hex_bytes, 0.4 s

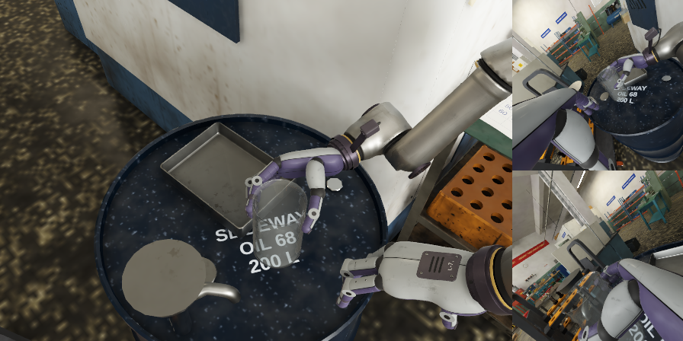R 31 650 417, -35 25 -90, -93 0 37, 80, tips 16 3 137, 27 99 138, 6 100 138, -16 100 134. L 178 574 241, 0 100 0, 90 0 -44, 106, tips 17 12 136, 28 -115 137, 5 -116 138, -18 -116 134. Camera 822, -1 79 62, 100 1 0

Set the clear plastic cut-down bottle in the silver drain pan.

763B59504649800878615800800800800800800800800800800800800800800800800800800000800800800800800800800800800800800800
